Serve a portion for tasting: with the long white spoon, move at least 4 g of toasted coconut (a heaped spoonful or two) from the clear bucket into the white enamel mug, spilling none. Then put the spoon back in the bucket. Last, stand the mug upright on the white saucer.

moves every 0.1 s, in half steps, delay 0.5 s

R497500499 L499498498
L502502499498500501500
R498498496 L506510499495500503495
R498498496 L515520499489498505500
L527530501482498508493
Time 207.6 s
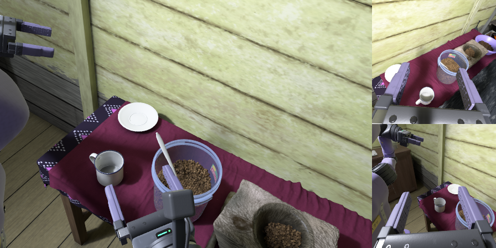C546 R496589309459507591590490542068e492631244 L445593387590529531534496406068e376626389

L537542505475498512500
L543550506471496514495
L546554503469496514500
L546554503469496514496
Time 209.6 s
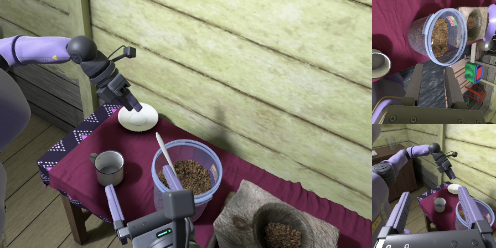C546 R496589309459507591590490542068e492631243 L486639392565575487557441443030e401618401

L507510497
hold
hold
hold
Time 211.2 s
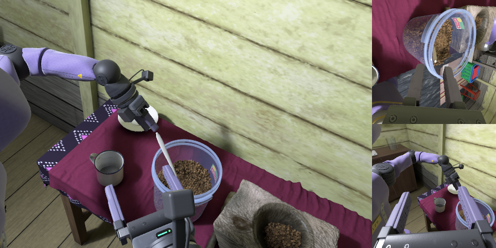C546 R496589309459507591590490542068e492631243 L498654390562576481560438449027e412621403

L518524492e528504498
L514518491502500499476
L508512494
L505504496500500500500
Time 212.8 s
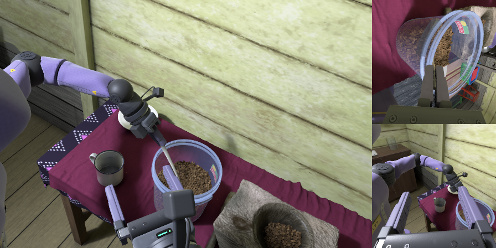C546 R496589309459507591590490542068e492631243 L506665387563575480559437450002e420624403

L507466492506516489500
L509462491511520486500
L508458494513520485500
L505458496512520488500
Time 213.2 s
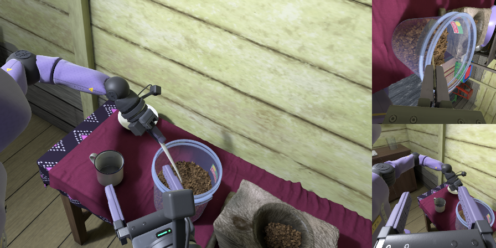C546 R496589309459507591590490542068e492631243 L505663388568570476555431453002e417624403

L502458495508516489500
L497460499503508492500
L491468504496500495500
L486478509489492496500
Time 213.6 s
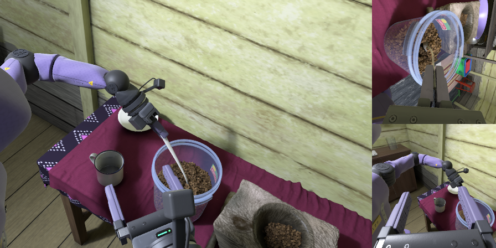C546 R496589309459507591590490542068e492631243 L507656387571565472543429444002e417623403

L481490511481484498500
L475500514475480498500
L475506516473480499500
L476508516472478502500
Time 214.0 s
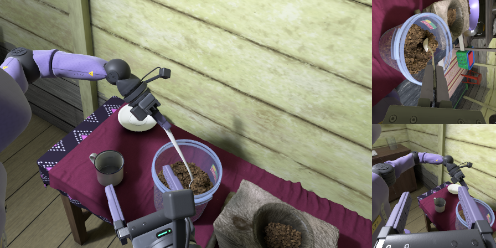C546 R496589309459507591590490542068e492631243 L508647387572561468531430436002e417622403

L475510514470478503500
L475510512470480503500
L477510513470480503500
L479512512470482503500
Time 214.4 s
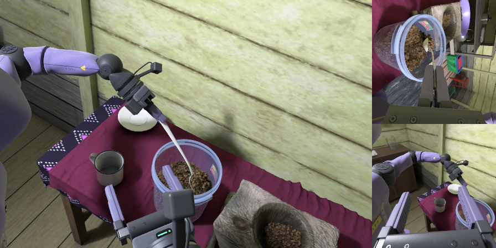C546 R496589309459507591590490542068e492631243 L504645390577556468536422449002e411621403

L478512510470484503500
L478510510472484502500
L478506510478488499500
L476500511484494494500
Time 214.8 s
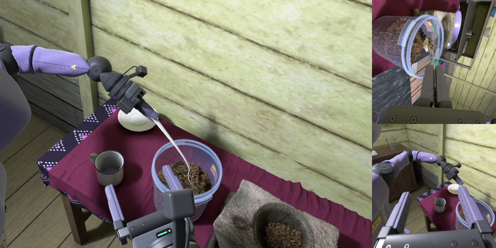C546 R496589309459507591590490542068e492631243 L499647394581550469544414474002e404620402

L477492513497502488500
L478488515508508483500
L478486515514510478500
L478484515518512476500
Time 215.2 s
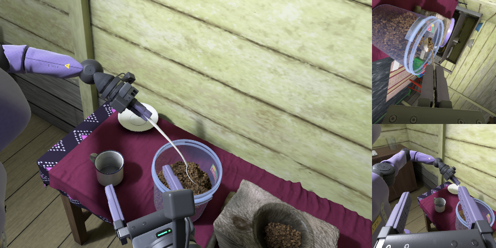C546 R496589309459507591590490542068e492631243 L495650396584546469547412497002e400619401

L480482514520512477500
L484486512517512481500
L487490506513508485500
L493492503507504490500
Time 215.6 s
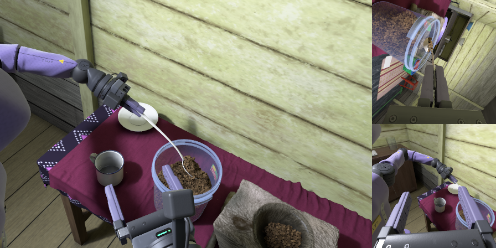C546 R495589309459507591590490542068e492631243 L490649400587538468542409505002e395619400

L496496500503502496500
hold
hold
hold
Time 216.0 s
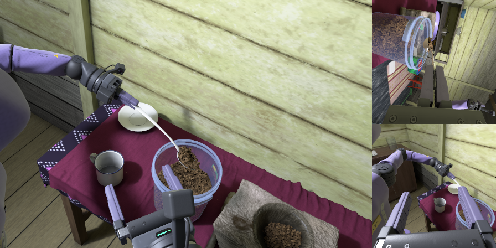C546 R495589309459507591590490542068e492631243 L486646404589527464524404488002e393619399

hold
L493496499
L487494501
L478490504
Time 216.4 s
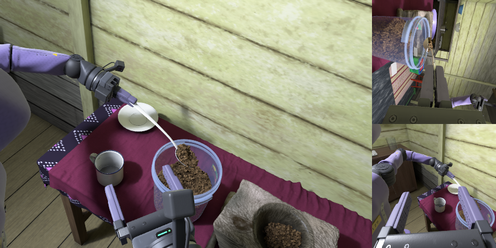C546 R496589309459507591590490542068e492631243 L485646405590525463520403485002e393619399

L469488505
L458488509
L448488511e474500488
L441488515500502500500e470500483
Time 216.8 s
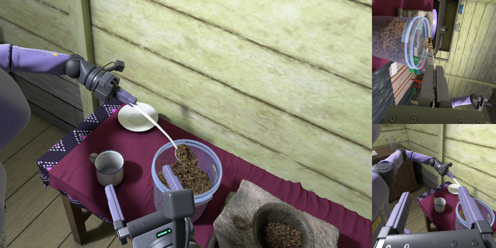C546 R496589309459507591590490542068e492631243 L485645405590525463520403485002e392619399

L432488516e469498481
L429494518
L429502518
L429514518
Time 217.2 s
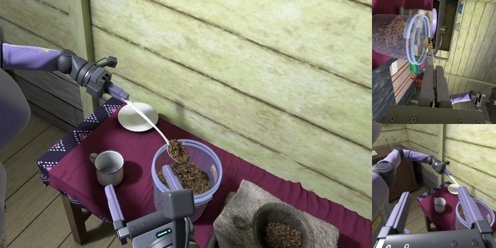C546 R496589309459507591590490542068e492631243 L478643407590525463520403485002e387618397

L431522517500502500500
L435530517
L437538516
L441542515
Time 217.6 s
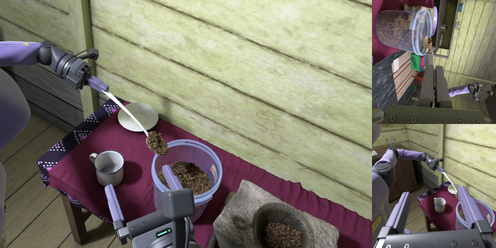C546 R495589309459507591590490542068e492631243 L463642411589525463520403485002e380617392

L447544514
L455546512501502502500
L460544510
L468538506
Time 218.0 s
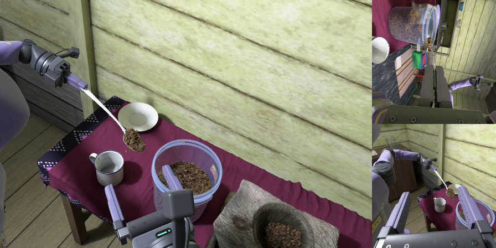C546 R495589309459507591590490542068e492631243 L450645414589525462520403484002e375618389

L476532505504500503500
L486524502
L491518500501500502500
L495510498501500502500
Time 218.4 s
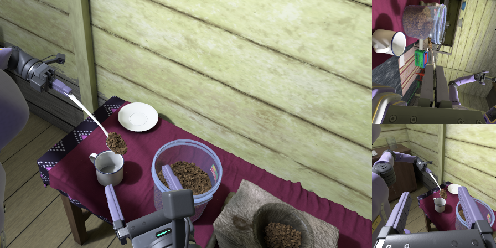C546 R495589309459507591590490542068e492631243 L437657418589525461520403484002e376621389

L496506497
hold
hold
hold
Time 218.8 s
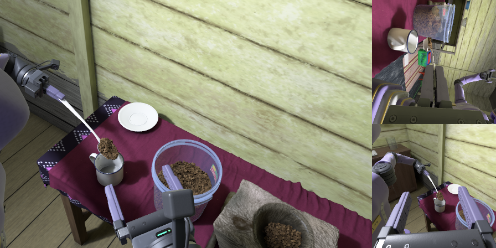C546 R495589309459507591590490542068e492631243 L431664420588527462522404483002e378624391

hold
hold
L501496497504500503500
L504496494505500506500
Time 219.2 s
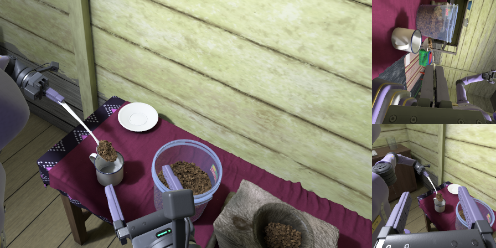C546 R496589309459507591590490542068e492631243 L431666420588528462523404483002e378624391

L508494489510500511500e486488489
L513492485513500518500
L518486483517500523500
L521480479520500524500
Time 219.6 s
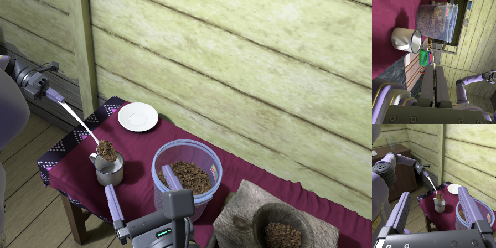C546 R496589309459507591590490542068e492631243 L431666420588528462523404483002e378624391

L527474477521500526500
L528472476522500527500
L531470472521500526500
L533468471521500526500
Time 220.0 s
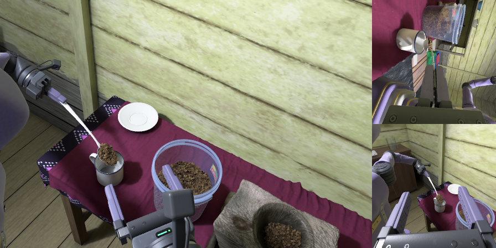C546 R495589309459507591590490542068e492631243 L433665418585539464532408476002e375621389

L533468471521500526500
L536470468521500526500
L538472467522500527500
L539472466522500527500
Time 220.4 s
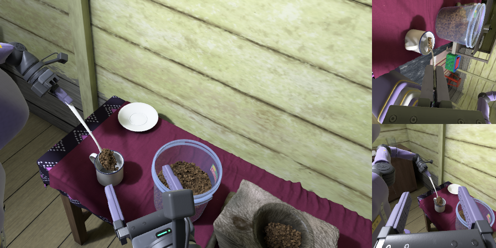C546 R496589309459507591590490542068e492631243 L439661414574561472550422462002e373610385

L541476465521500526500
L543482464521500526500e570444498
L546486461521500526500e576456502
L546488461521500526500e580464502
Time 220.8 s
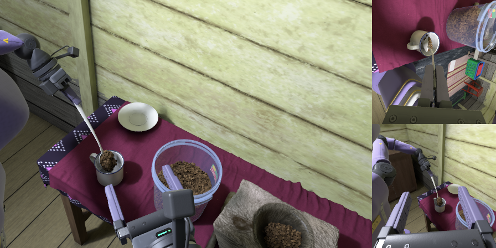C546 R496589309459507591590490542068e492631243 L445655409562577482562439451002e376596383

L546492461522500527500e589470502
L548494462521500526500e596478502
L544498466519498522500e593486496
L535502470516498519500e583494494
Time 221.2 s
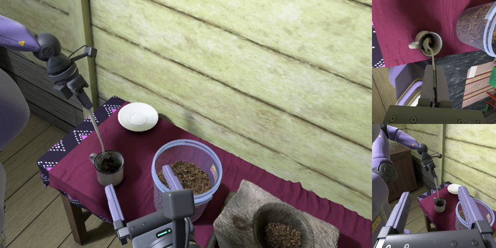C546 R496589309459507591590490542068e492631243 L456650400541591499574466442002e389581382

L526502479511500515500e562500495
L515500489506500508500e541504498
L505498496e522504501
Le512502501
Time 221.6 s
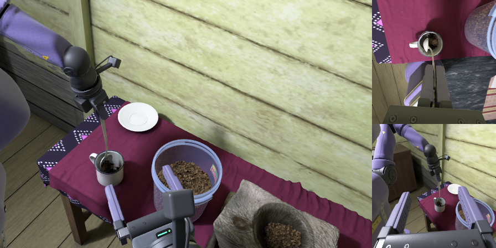C546 R496589309459507591590490542068e492631243 L465648393523597512578490438002e408574381

hold
hold
hold
L497498499503500501500
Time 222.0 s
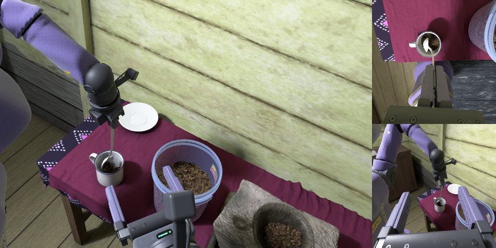C546 R496589309459507591590490542068e492631243 L473649386509597523578508438002e421573379

hold
L497498499500500500500
hold
hold
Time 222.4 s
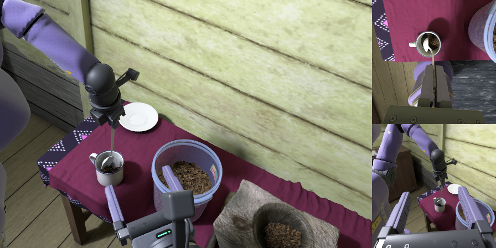C546 R496589309459507591590490542068e492631243 L473649386509597523578507438002e421573379

hold
hold
hold
L493490503498500496500e486514518
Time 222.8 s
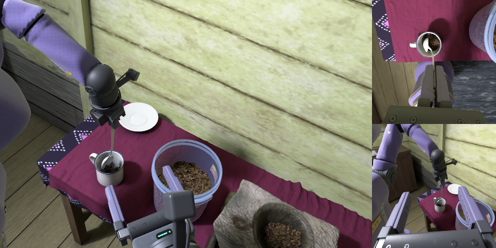C546 R496589309459507591590490542068e492631243 L473649386509597524578508438002e422572379

L486476509495500494500e461524534
L477458517490500487500e432538543
L469442523487498482500e412546539
L464432528483498477500e411548526
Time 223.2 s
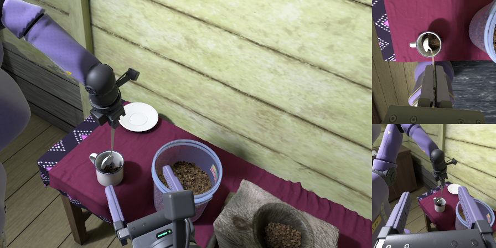C546 R496589309459507591590490542068e492631243 L473649386509597524578508438002e422572379

L468430531479500474500e421548515
L480436527478500473500
L490442525477498471500
L496448524479498470500
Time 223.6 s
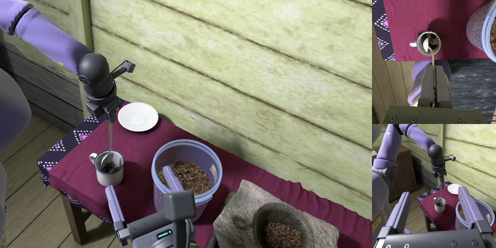C546 R496589309459507591590490542068e492631243 L471644389514597519578501438002e411577385

L501454522480498472500
L505460520478498473500
L508466518478498473500
L520476510482498475500
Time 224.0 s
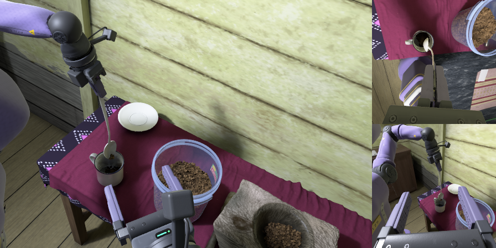C546 R495589309459507591590490542068e492631243 L465630395533594504576476440002e393589389

L537488503485496478500
L557502493491496485500
L570514485493496490500
L570532480
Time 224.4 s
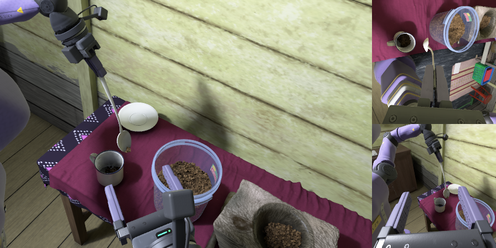C546 R496589309459507591590490542068e492631243 L466619400553584489569450447002e388596391

L563548479500498496500
L549564477502498499500
L535578475504498503500
L526582475504498503500
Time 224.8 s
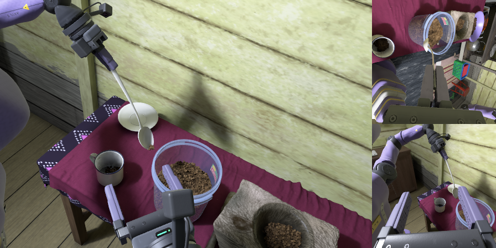C546 R495589309459507591590490542068e492631243 L474617402566573482561434455002e392601395

L520578477502498504500
L517566481
L517556481
L516548482
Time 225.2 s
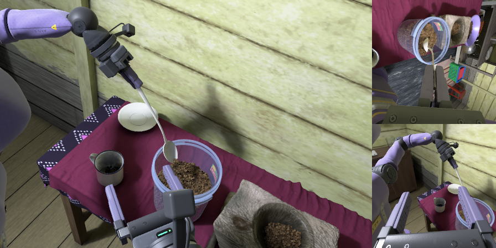C546 R496589309459507591590490542068e492631243 L487625398568571482560432458002e401602399

L516542482
L516540482503500501500
L516540482
L514536482
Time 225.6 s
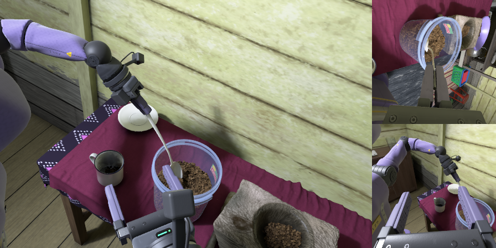C546 R496589309459507591590490542068e492631243 L494642394566573484563434458002e407601399

L511530486
L508520489
L503512492500500500500
hold
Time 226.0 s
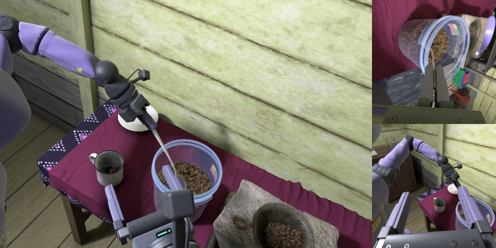C546 R496589309459507591590490542068e492631243 L499654390566574484563435458002e415599399

L496500497
hold
hold
hold
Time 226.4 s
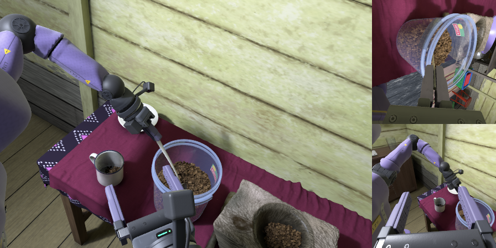C546 R496589309459507591590490542068e492631243 L503661388566573484563435458002e422598398

hold
L496500497
hold
hold
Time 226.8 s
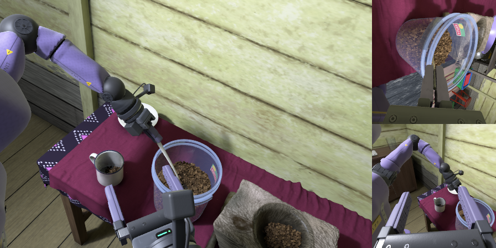C546 R496589309459507591590490542068e492631243 L503662387566573484562434458002e423598398

hold
hold
hold
hold
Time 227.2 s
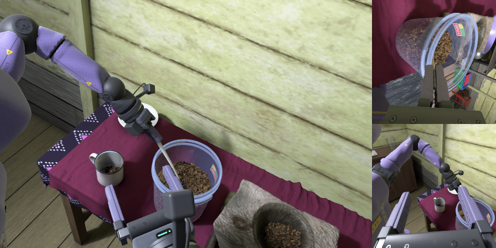C546 R496589309459507591590490542068e492631243 L503662387566573484562434458002e423598398

hold
hold
hold
hold
